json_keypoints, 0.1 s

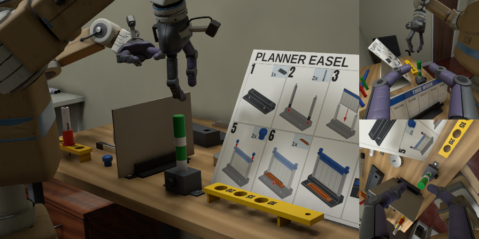R 368 -88 215, 22 25 -94, -65 -68 -33, 38, tips 0 -32 145, 0 23 145. L 368 158 251, -8 -100 -5, -100 9 -4, 34, tips 0 27 146, 0 -23 146. Base. Camera -19 -1131 416, 32 92 -23, 93 -35 -7
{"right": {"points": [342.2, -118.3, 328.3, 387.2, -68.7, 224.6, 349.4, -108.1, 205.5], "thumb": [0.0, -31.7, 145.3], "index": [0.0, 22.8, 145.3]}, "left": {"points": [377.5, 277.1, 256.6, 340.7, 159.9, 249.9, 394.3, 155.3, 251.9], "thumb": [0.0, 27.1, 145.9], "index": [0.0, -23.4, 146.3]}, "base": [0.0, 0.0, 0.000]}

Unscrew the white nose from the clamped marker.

{"right": {"points": [345.5, -106.2, 328.3, 395.2, -70.3, 220.2, 337.8, -95.3, 204.8], "thumb": [0.0, -31.3, 146.3], "index": [0.0, 30.2, 147.0]}, "left": {"points": [397.8, 245.9, 268.9, 347.6, 136.3, 244.1, 400.2, 124.8, 247.1], "thumb": [0.0, 25.8, 146.3], "index": [0.0, -25.0, 146.8]}, "base": [0.1, 0.0, 0.000]}
